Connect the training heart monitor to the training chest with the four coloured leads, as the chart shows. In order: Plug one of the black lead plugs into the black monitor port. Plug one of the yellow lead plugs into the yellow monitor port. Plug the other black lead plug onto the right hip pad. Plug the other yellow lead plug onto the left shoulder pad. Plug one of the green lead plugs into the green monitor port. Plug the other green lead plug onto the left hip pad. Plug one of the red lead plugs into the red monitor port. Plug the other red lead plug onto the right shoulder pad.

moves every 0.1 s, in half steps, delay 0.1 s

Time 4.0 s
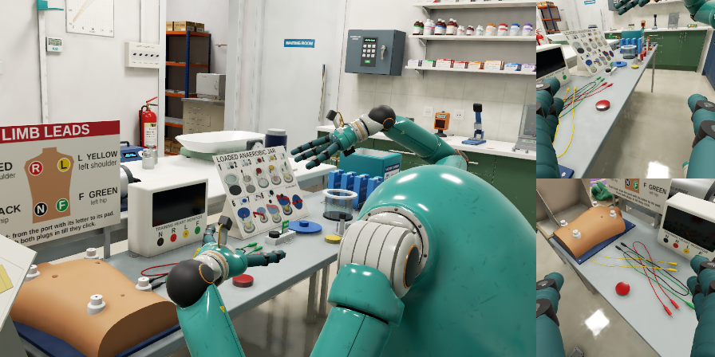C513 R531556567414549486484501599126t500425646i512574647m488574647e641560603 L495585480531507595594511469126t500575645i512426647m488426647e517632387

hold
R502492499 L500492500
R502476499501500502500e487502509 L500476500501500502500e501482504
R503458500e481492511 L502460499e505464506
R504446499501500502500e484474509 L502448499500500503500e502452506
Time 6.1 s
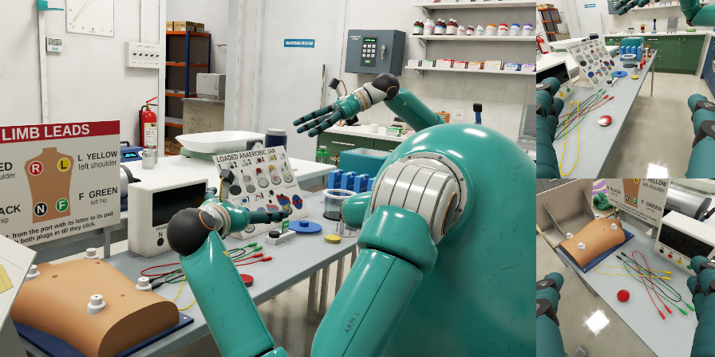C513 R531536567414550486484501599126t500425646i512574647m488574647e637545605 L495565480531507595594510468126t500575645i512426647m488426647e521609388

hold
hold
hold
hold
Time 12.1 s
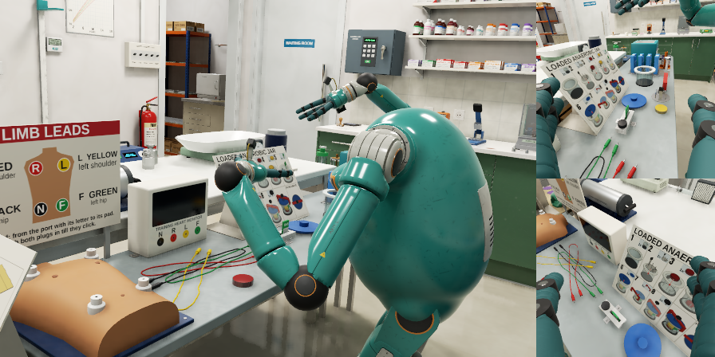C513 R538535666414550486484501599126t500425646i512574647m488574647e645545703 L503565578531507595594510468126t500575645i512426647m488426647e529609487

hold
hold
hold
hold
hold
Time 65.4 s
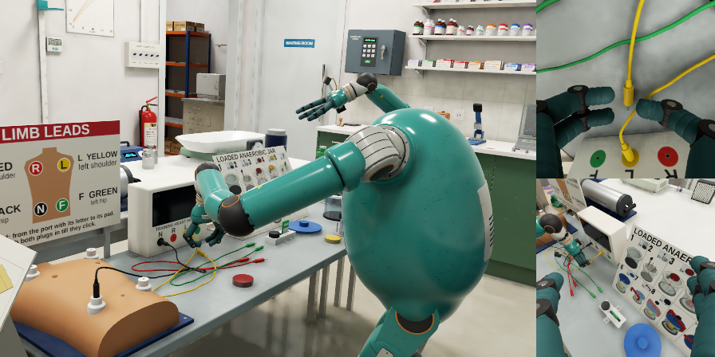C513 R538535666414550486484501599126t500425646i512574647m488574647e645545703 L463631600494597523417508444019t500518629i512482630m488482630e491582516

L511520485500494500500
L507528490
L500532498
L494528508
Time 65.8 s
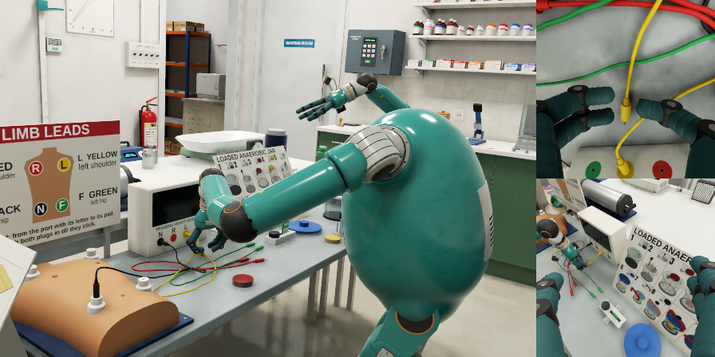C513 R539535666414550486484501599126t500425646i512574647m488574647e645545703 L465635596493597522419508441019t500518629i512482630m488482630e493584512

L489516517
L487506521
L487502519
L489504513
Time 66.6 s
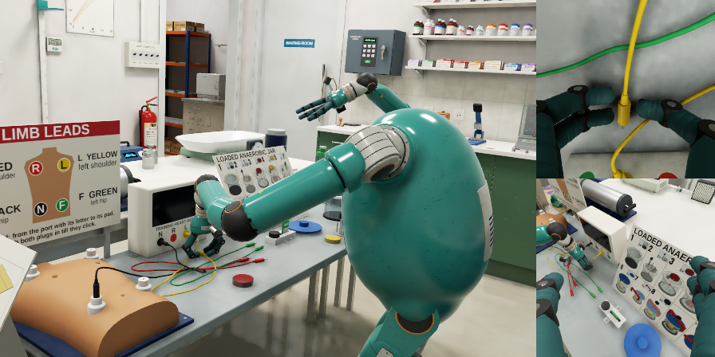C513 R539535666414550486484501599126t500425646i512574647m488574647e645545703 L461639601493597522419508441019t500518629i512482630m488482630e493585518

hold
Lt500501501i500500501
L500504500t500496500i500504500m500505500
hold
Lt500496500i500504500m500505500
Lt500497501i500504501m500505500
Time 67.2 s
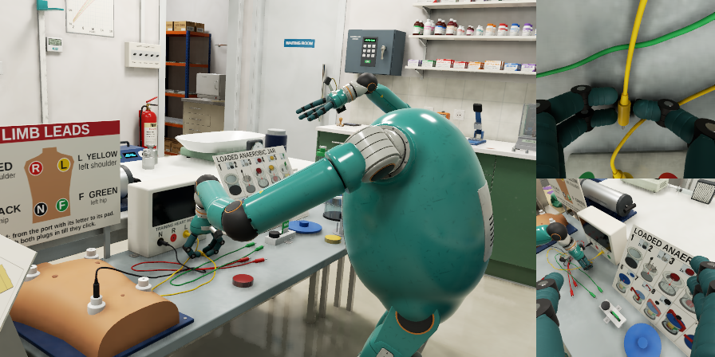C513 R539535666414550486484501599126t500425646i512574647m488574647e645545703 L461639601493597522419508441012t500515629i512485630m488486631e493585518

L500504500t500497501i500504501m500505500
Li500504501m500505500
Lt500502500i500504501m500499500
Lt500500499i500500501m500501499
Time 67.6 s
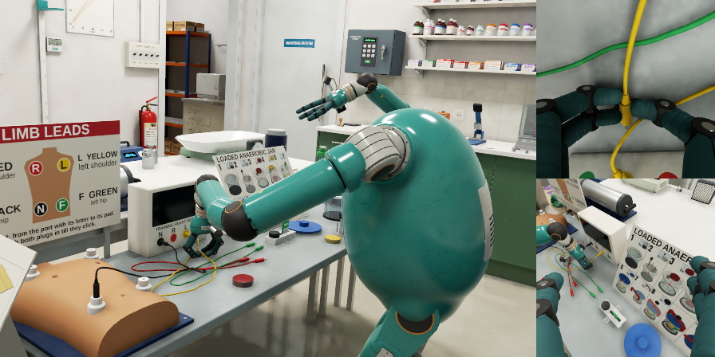C513 R539535666414550486484501599126t500425646i512574647m488574647e645545703 L461639601493597522419508441006t500513630i512489630m488490631e493585518

Lt500494496i500503498m500506497
Lt500488493i500507496m500510495
Lt500485491i500510494m500513493
Li500510495
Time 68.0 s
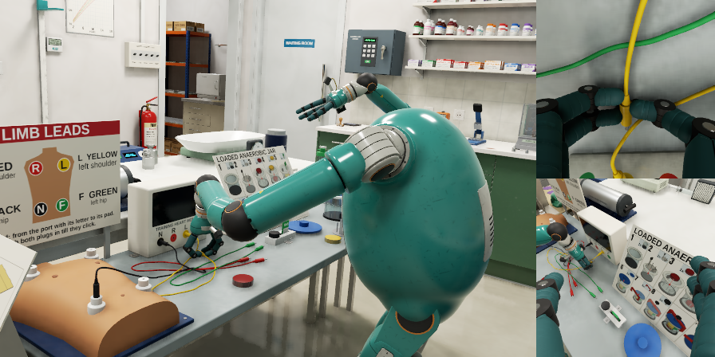C513 R539535666414550486484501599126t500425646i512574647m488574647e645545703 L461640601493597522419508441005t500512629i512491629m488490631e493585518

hold
Li500510495
Lt500486491
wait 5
L500502500
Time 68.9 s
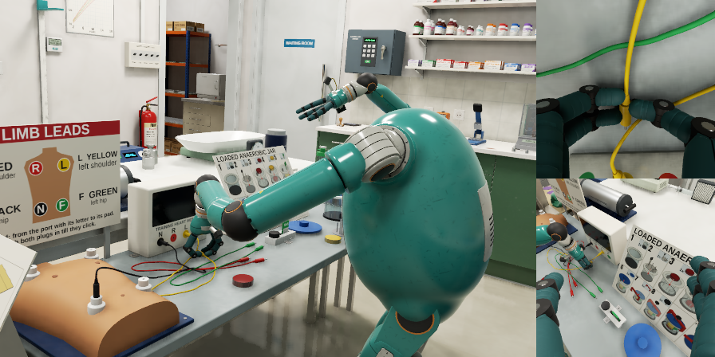C513 R539535666414550486484501599126t500425646i512574647m488574647e645545703 L461640601493597522419508441004t500511629i512491629m488490631e493585518

L500498500
L504494496
L509490490t500487491i500509495
L513488483t500489494i500507497m500511495
L515484479
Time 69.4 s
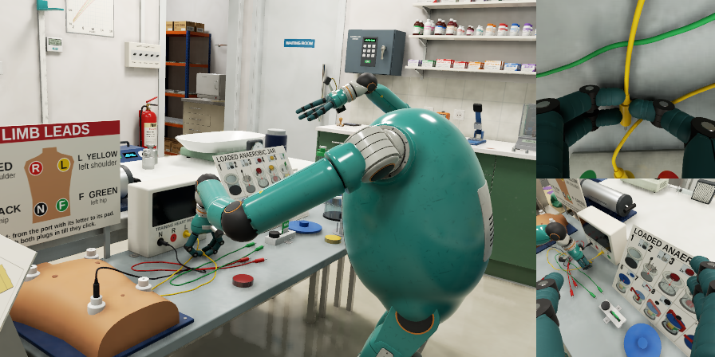C513 R538535666414550486484501599126t500425646i512574647m488574647e645545703 L462638600493597522419508441004t500512629i512491629m488490631e493585517

L513476483
L507468490t500489493i500508496m500511494
L502462496
L500460500
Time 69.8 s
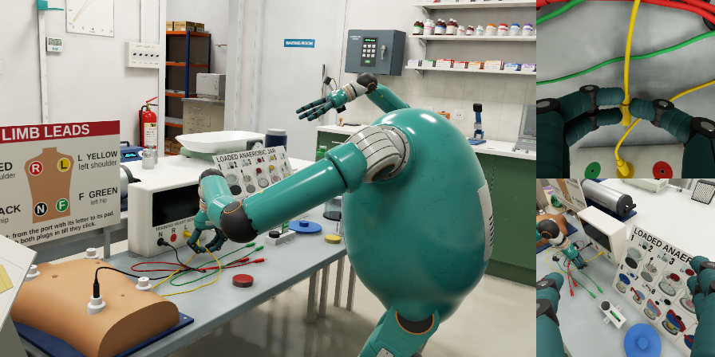C513 R539535666414550486484501599126t500425646i512574647m488574647e645545703 L464633597493597523419508441004t500511630i512491630m488490632e492583512

L500464500
L500472498
L498478498498502504500
L498478498494508508500
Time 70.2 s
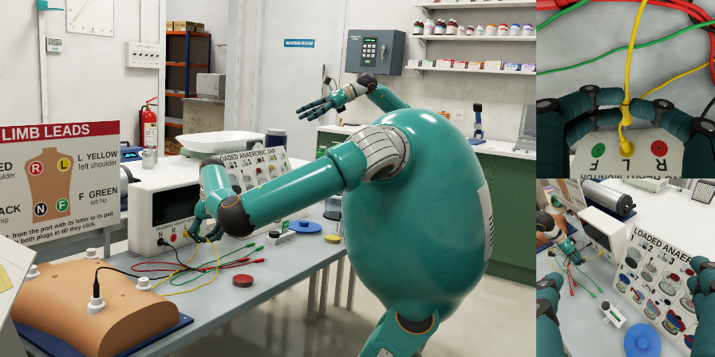C513 R539535666414550486484501599126t500425646i512574647m488574647e645545703 L464625596493597523419508441004t500512630i512491630m488490632e491580512

L494476494487512511500
L489474487483516515500
L483470481481520517500
L477468475479522519500
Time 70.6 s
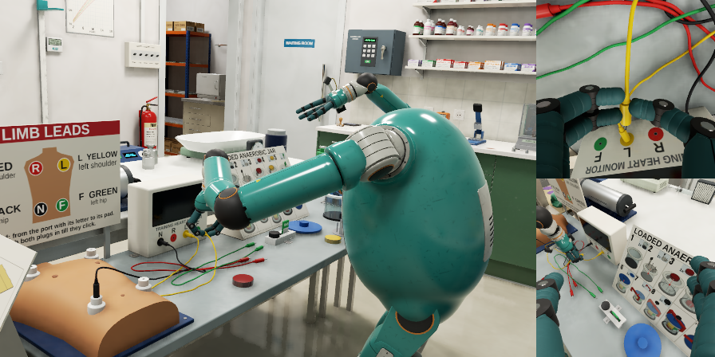C513 R539535666414550486484501599126t500425646i512574647m488574647e645545703 L463620595486598515415496448004t500512630i512491630m488490632e488576514

L472468470477522519500
L470470466475522519500
L468470464475522517500
L464470462473522517500
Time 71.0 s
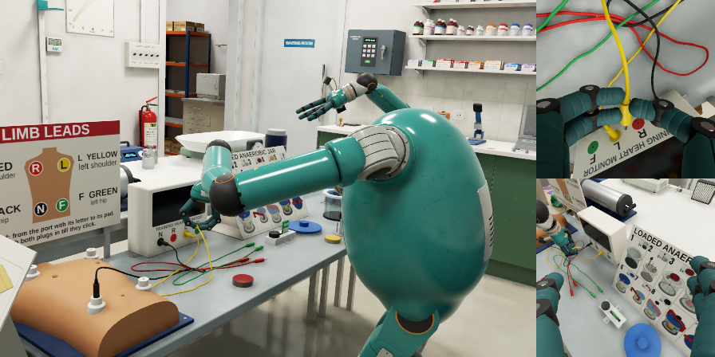C513 R539535666414550486484501599126t500425646i512574647m488574647e645545703 L457613588473596502409476465004t500512630i512491630m488490632e485568514

L462470460473522515500
L462472460471522514500
L460474460471520514500
L460476458471520512500
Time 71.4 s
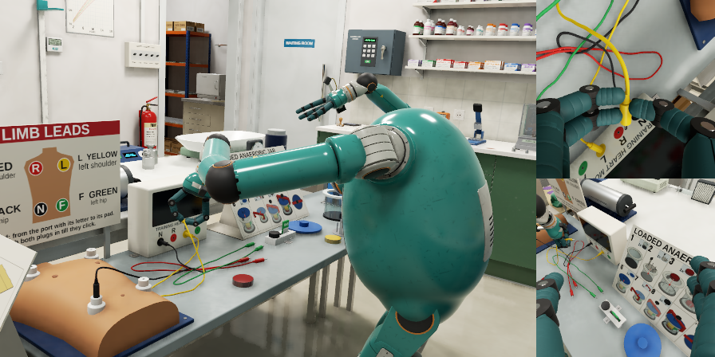C513 R539535666414550486484501599126t500425646i512574647m488574647e645545703 L448606579461591488409460487004t500512630i512491630m488490632e483561512

L460476456469520510500
L458476454467518510500
L458478456467518510500
L458480456468518508500
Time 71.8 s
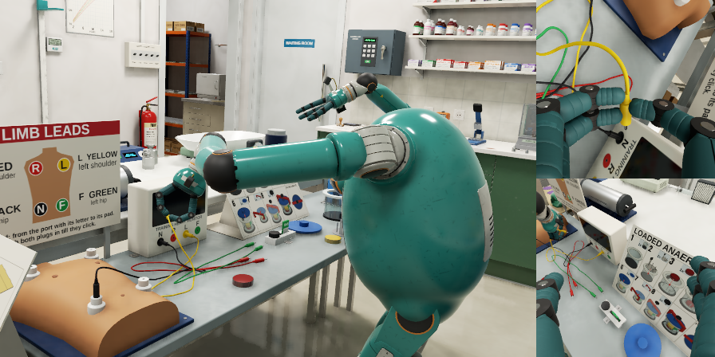C513 R539535666414550486484501599126t500425646i512574647m488574647e645545703 L439601569451583474413452511004t500512630i512491630m488490632e482554510

L456480454468516508500
L456482454468516506500
L456482454466516506500
L458484456466514506500
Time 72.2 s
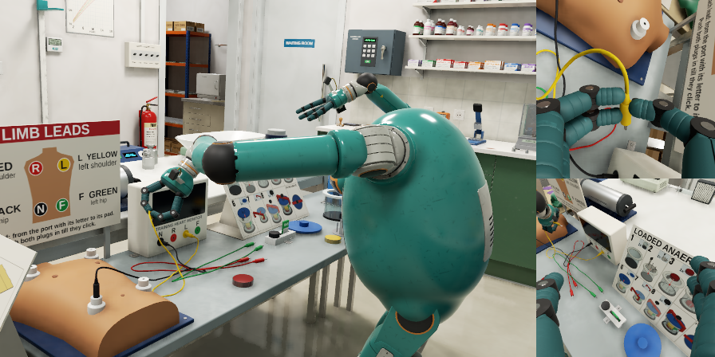C513 R539535666414550486484501599126t500425646i512574647m488574647e645545703 L430596559442572462419453534004t500512630i512491630m488490632e482549508

L458486456466514504500
L456488454466512504500
L456490454464510502500
L458492456464510502500
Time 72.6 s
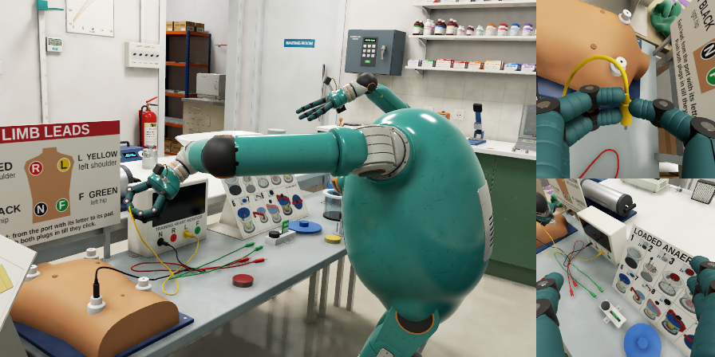C513 R539535666414550486484501599126t500425646i512574647m488574647e645545703 L420593548435558451425461553004t500512630i512491630m488490632e482546507

L460494458464510502500
L460498458462508500500
L462502460462508500500
L464506462464506500500
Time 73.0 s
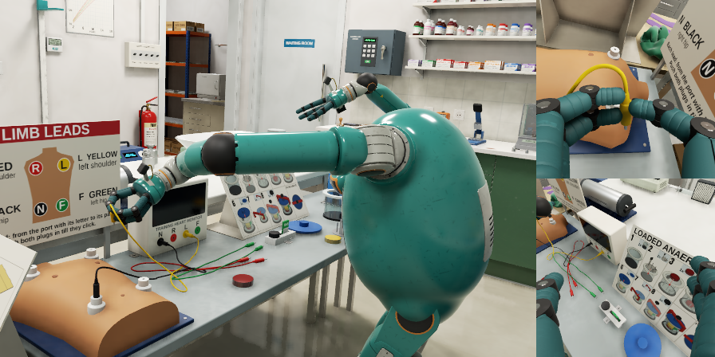C513 R539535666414550486484501599126t500425646i512574647m488574647e645545703 L411591538431542441429478567004t500512630i512491630m488490632e481546508

L470510468468504500500
L477514475472504499500
L483520481480502499500
L489526487490500499500
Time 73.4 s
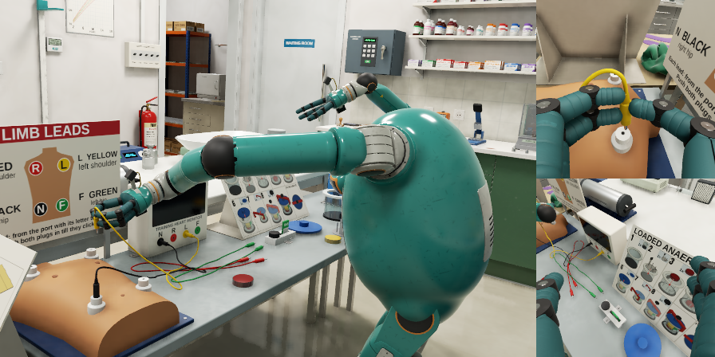C513 R538535666414550486484501599126t500425646i512574647m488574647e645545703 L404593531429527434431496573004t500512630i512491630m488490632e481548511

L492522492
L498512496
L500502498500502500500
L500500500
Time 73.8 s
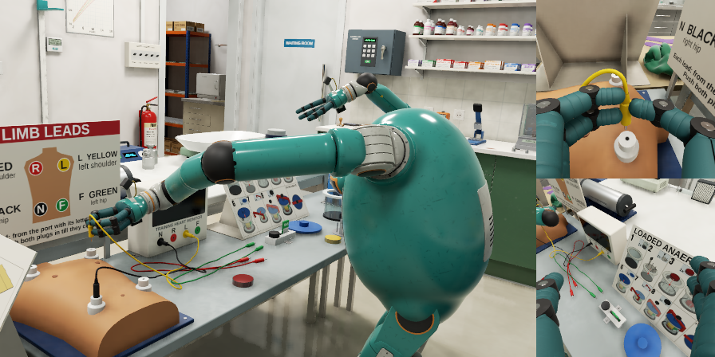C513 R538535666414550486484501599126t500425646i512574647m488574647e645545703 L402597529429524433431500573004t500512630i512491630m488490632e481551512

hold
hold
hold
L500504502498500500500
L500508504496500500500
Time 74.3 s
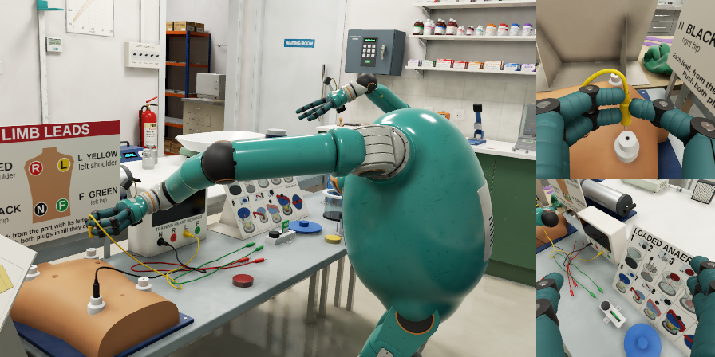C513 R538535666414550486484501599126t500425646i512574647m488574647e645545703 L402597529429524434432500573004t500512630i512491630m488490632e481551512

L500512506494500500500
L500514506494502500500
L500514506494502500500
L500510504494500500500
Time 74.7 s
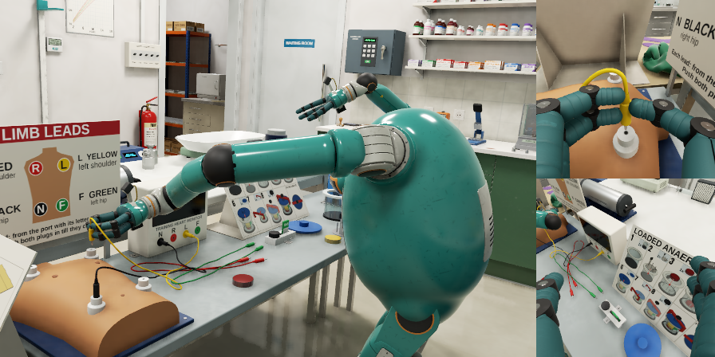C513 R538535666414550486484501599126t500425646i512574647m488574647e645545703 L402599531428521433432503574004t500512630i512491630m488490632e481553514

L498508500
L498508498
L498508498
L498506498
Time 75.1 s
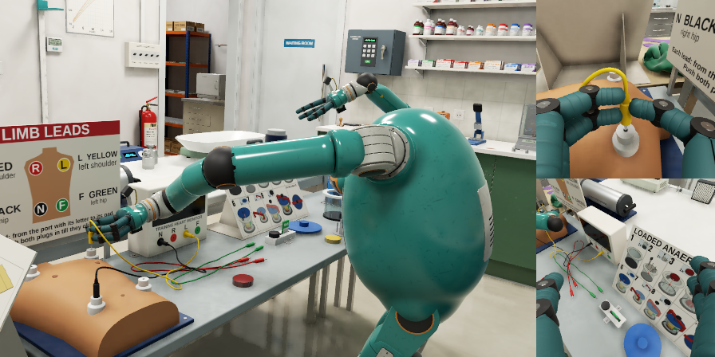C513 R538535666414550486484501599126t500425646i512574647m488574647e645545703 L401601531429520433432505573004t500512630i512491630m488490632e481554516

L496506498
L498506498
L500508500
L500508500
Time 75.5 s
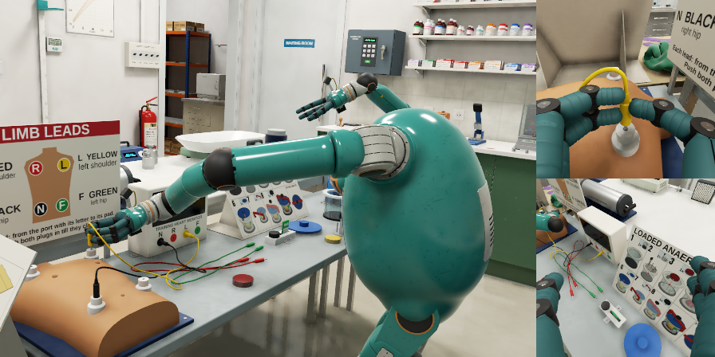C513 R539535666414550486484501599126t500425646i512574647m488574647e645545703 L401602530429520433432505573004t500511630i512491630m488490632e482555516

L498508500t500488492i500509495m500512493
Lt500487491i500510494m500513492
Lt500485490i500511494m500515492
Lt500485489i500511493m500515491
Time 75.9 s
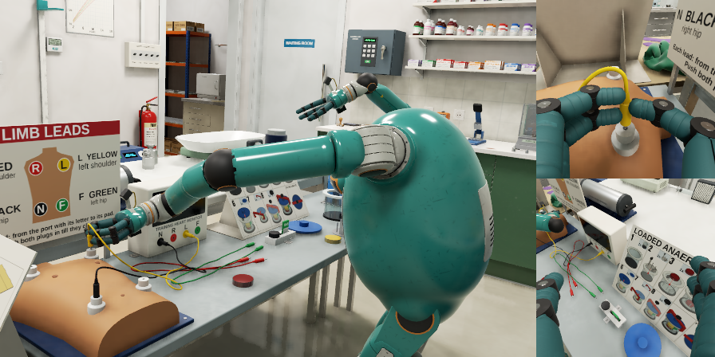C513 R539535666414550486484501599126t500425646i512574647m488574647e645545703 L401603530429519433432505573004t500511630i512492630m488490632e482556517

hold
L500506500
L502508502
L502510502
L500510500
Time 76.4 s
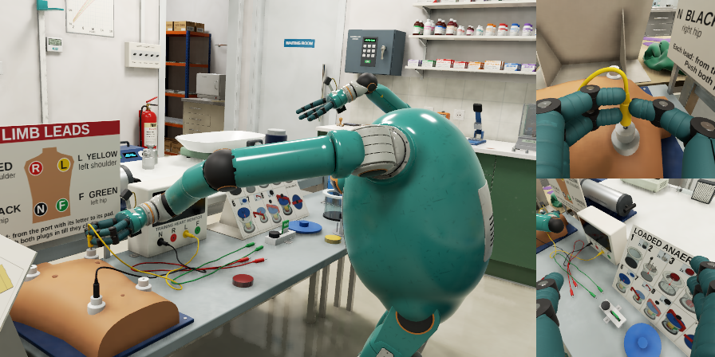C513 R539535666414550486484501599126t500425646i512574647m488574647e645545703 L401603530429520433432505573004t500511630i512492630m488490632e482556517

L500514500
L500518502
L500520502
L500522500
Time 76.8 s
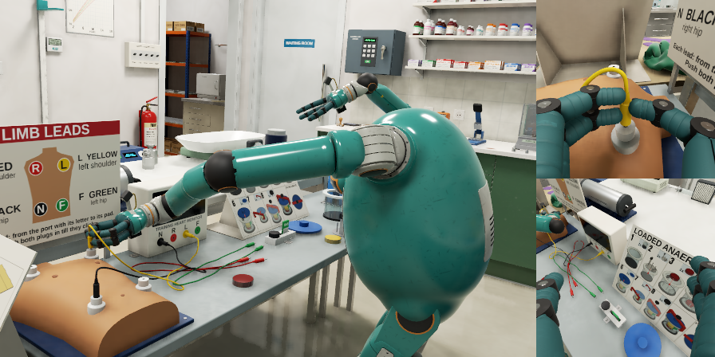C513 R539535666414550486484501599126t500425646i512574647m488574647e645545703 L401604530429519432432504573003t500511630i512492630m488490632e482557517

L500524500
L500528500
hold
L500518500
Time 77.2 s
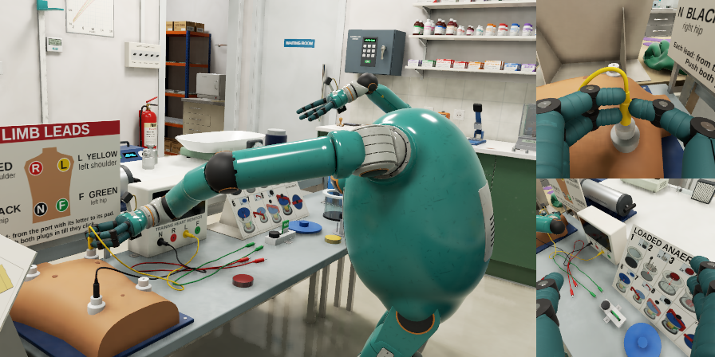C513 R539536666414550486484501599126t500425646i512574647m488574647e645545703 L401605530429519433432504573003t500511630i512492630m488490632e482558518

hold
hold
L500512500t500487491i500509495m500513492
L500508500t500494496i500502498m500505496
Lt500504499i500494500m500496498
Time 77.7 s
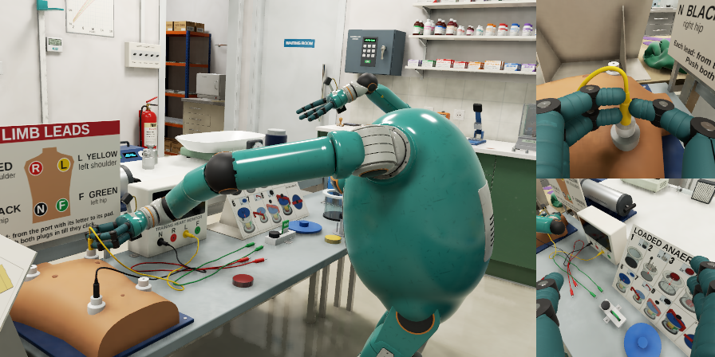C513 R539535666414550486484501599126t500425646i512574647m488574647e645545703 L401605530429519433432505573004t500511630i512492629m488490632e482558518

L500506500t500508501i500491501m500493499
Lt500508502i500491502m500492500
Lt500505500i500495501m500495500
L506500506t500501499m500498500
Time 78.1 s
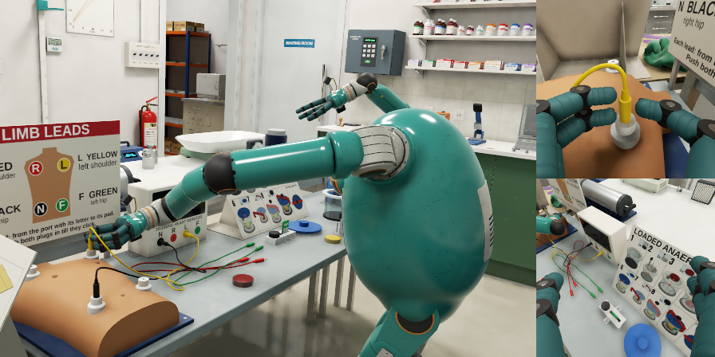C513 R538535666414550486484500599126t500425646i512574647m488574647e645545703 L401606530429520433432505573018t500518630i512483630m488483631e482558517

L515502515
L529500526
L538496536502502498500
L544478542508506492500
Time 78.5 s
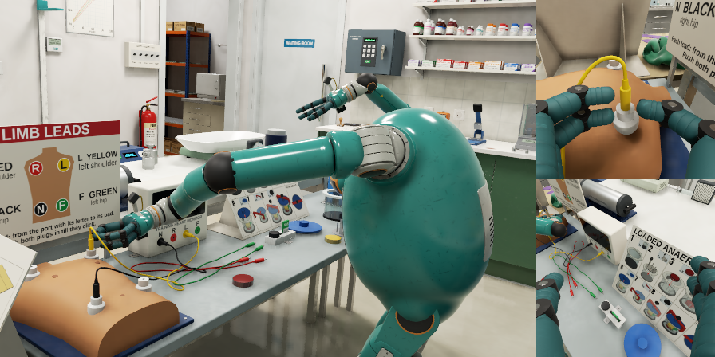C513 R539535666414550486484500599126t500425646i512574647m488574647e645545703 L406606535428520433433505574020t500519629i512482631m488482630e482558518

L546458546515510487500
L547450549521514481500
L551454551523516475500e500446468
L551458551523516475500e499436478
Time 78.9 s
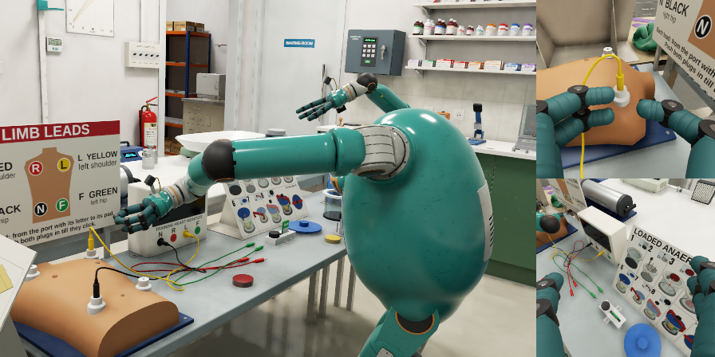C513 R539535666414550486484501599126t500425646i512574647m488574647e645545703 L416598545426536443440502580020t500519629i512482631m488482630e481550513

L553460555525514475500e501442484
L557468557525514473500
L557466557525514473500
L559472557526512471500
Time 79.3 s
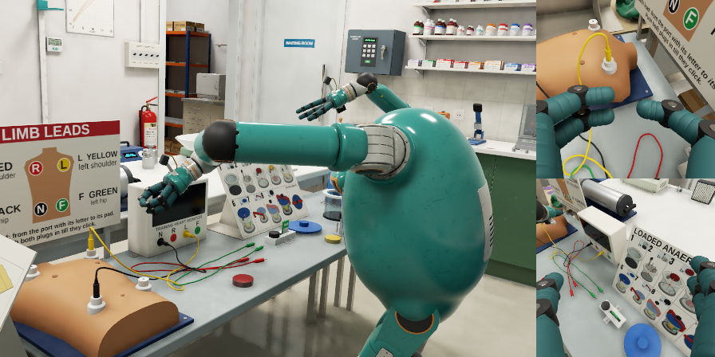C513 R539535666414550486484501599126t500425646i512574647m488574647e645545703 L428590558429559461450497587020t500519629i512482631m488482630e481539509

L563476563526510471500
L565480566524508471500
L566482568524508471500
L570488570524506469500
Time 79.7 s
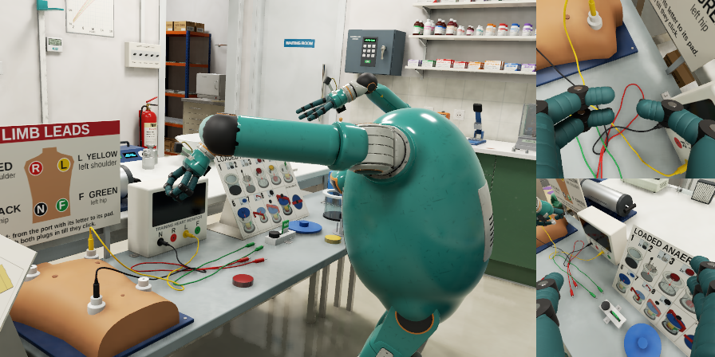C513 R539535666414550486484501599126t500425646i512574647m488574647e645545703 L443585572441578479455491589020t500519629i512482631m488482630e482535509

L572494570524502469500
L572500572522500469500
L572506574520498467500
L572514574518494467500
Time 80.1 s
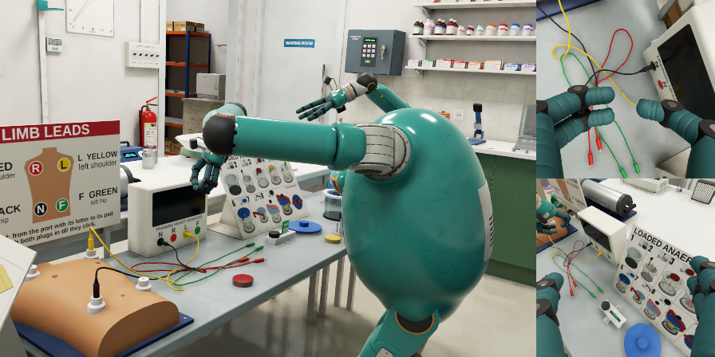C513 R539535666414550486484501599126t500425646i512574647m488574647e645545703 L459584588461592494454486588020t500519629i512482631m488482630e481536515

L572520572516490467500
L570528570514488467500
L566534568514486467500
L563546565512484467500
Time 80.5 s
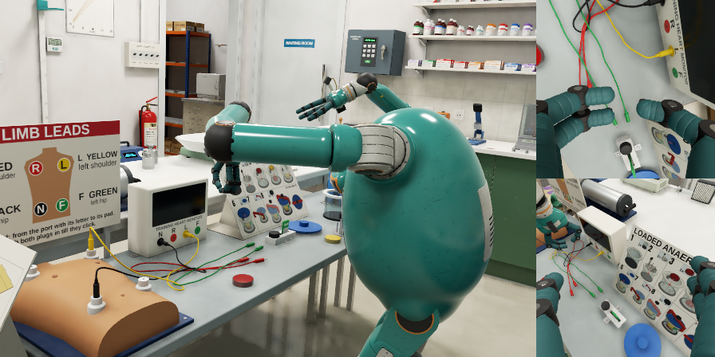C513 R539535666414550486484501599126t500425646i512574647m488574647e645545703 L476589604485599503445489583020t500519629i512482631m488482630e480541526

L559556563508482468500e508542546
L555568559506480468500e512548543
L551576553506480470500
L546582546505482472500
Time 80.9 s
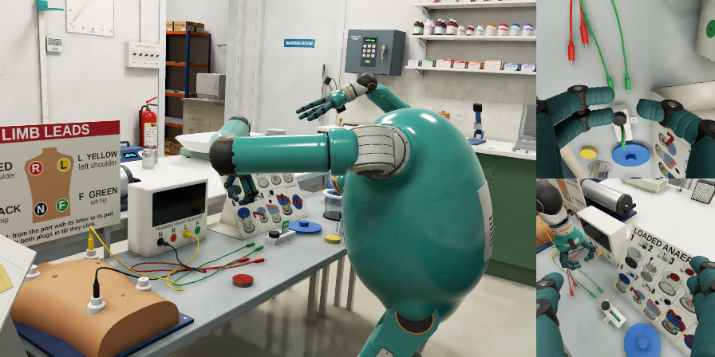C513 R539535666414550486484501599126t500425646i512574647m488574647e645545703 L489603617509599508432500573020t500519629i512482631m488482630e482551537

L538588538503486476500e523574525
L523584523503492486500
L508576508
L502560500
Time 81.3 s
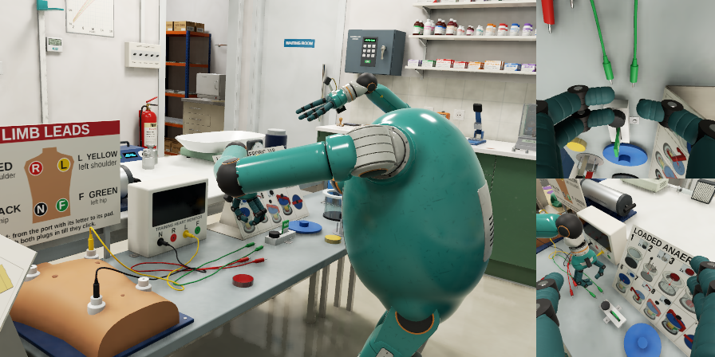C513 R538535666414550486484501599126t500425646i512574647m488574647e645545703 L496621624522597512427509567020t500519629i512482631m488482630e487565542

L500544498
L500522500500498500500
hold
L500500500500500500500
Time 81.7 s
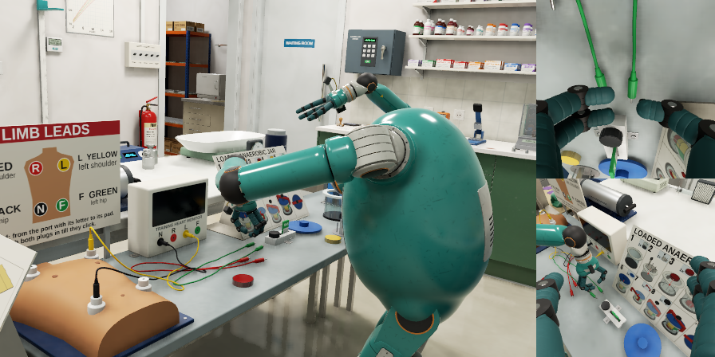C513 R539535666414550486484501599126t500425646i512574647m488574647e645545703 L496629624522597512426509567020t500519629i512482631m488482630e489570542

hold
L500502500
L500508502
L500516504498498500500
L498524504
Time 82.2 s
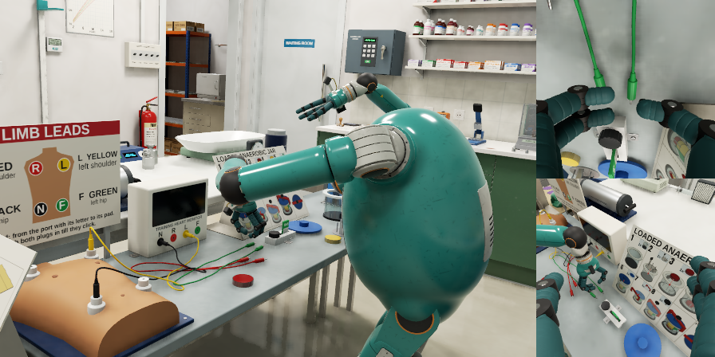C513 R539535666414550486484501599126t500425646i512574647m488574647e645545703 L496630624522597512426509567020t500519629i512482631m488482630e489570543

L498528506498498500500
L498528506498498500500
L498528504
L498526502500498500500
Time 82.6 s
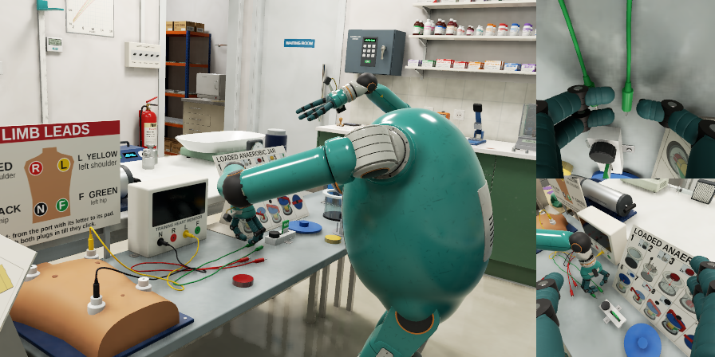C513 R539535666414550486484501599126t500425646i512574647m488574647e645545703 L495636626522597510425510566020t500519629i512482631m488482630e490573545

L500520500
L500514500
L500510500
Lt500500501
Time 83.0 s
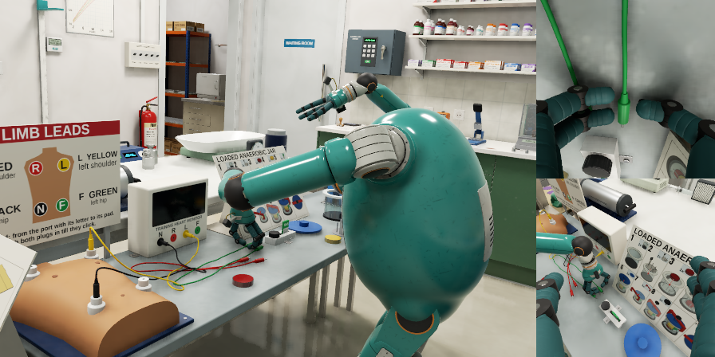C513 R539535666414550486484501599126t500425646i512574647m488574647e645545703 L495639626522597511425510565019t500518628i512482630m488482630e492575545

Li500501500
hold
Lt500501502i500501501
Lt500497501i500504500m500504500
L502504498t500496501m500505500
L502504498i500505500
Lt500497501i500504501m500505500
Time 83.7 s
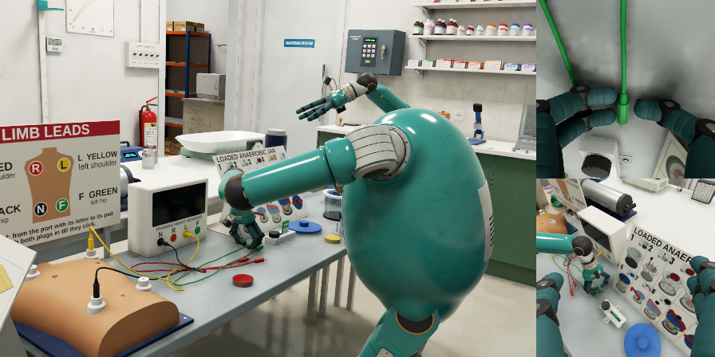C513 R539535666414550486484501599126t500425646i512574647m488574647e645545703 L495639626522597511425510565013t500515629i512485630m488485630e492575545

Lt500498501i500504501m500505500
Lt500497501i500504501m500505500
Lt500502500i500504501m500499500
Lt500499499i500501500m500502499
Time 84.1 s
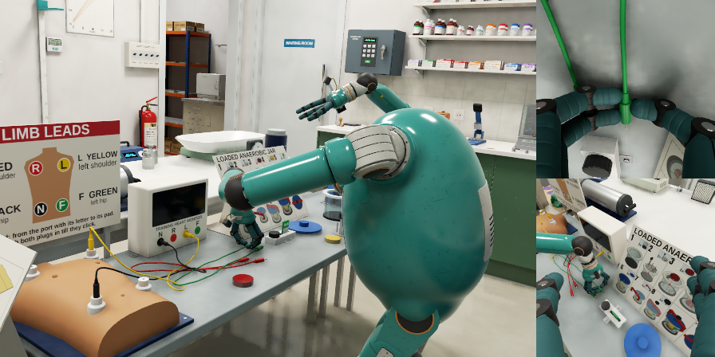C513 R539535666414550486484501599126t500425646i512574647m488574647e645545703 L495639626522597511425510565006t500512630i512489630m488489631e492575545

Lt500498498i500501499m500503498
Lt500497498
L500502500t500497499
L500492500
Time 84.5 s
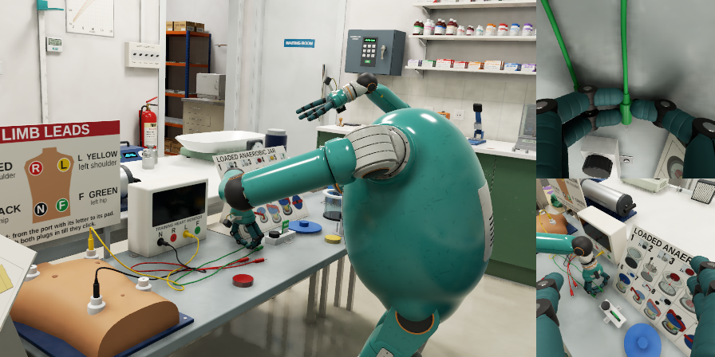C513 R539535666414550486484501599126t500425646i512574647m488574647e645545703 L495640626522597511425510565006t500513629i512490629m488490630e492575545

L498482500t500497499i500502500m500503499
L498468500500498500500t500496498m500504498
L498462500500494500500i500503499
L496466498500486500500t500495498i500504499m500505498
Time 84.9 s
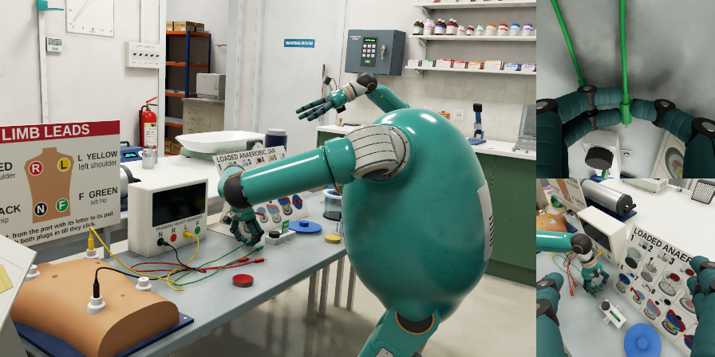C513 R538535666414550486484501599126t500425646i512574647m488574647e645545703 L495636626522597511424510564006t500512629i512490630m488490630e491573545

L494476498500476502500t500495497i500504498m500506498
L490482495500468502500t500494497i500504498
L488484493500464502500t500493496i500505497m500507496
L486486493498464502500
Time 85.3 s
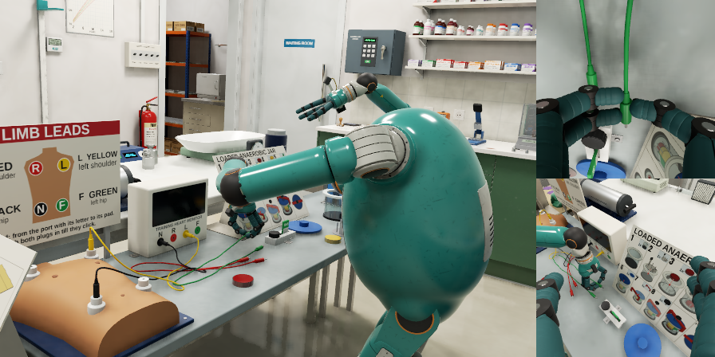C513 R539535666414550486484501599126t500425646i512574647m488574647e645545703 L494630625519597514414509551005t500512629i512490630m488490631e489571542

L484490491498464502500e493490482
L482492491500464502500t500492495i500506497m500508496
L482492491500464502500
L480494491500462502500t500491494m500509495
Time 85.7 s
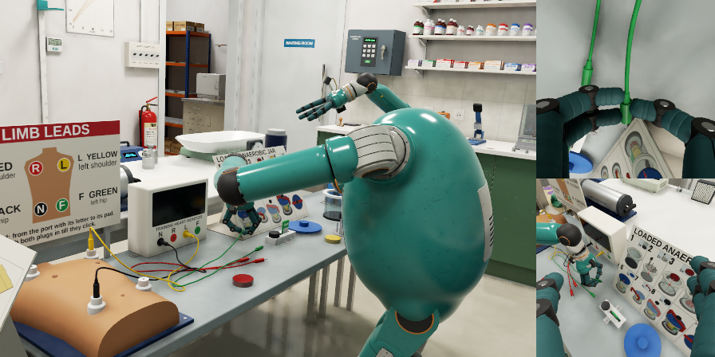C513 R539535666414550486484501599126t500425646i512574647m488574647e645545703 L490627624512597518404507525005t500512629i512491630m488490631e487570538

L480494493500462504500t500490494i500507496
L480496493500464504500
L478496491500464502500
L478498491500464502500t500489493i500507496m500510494
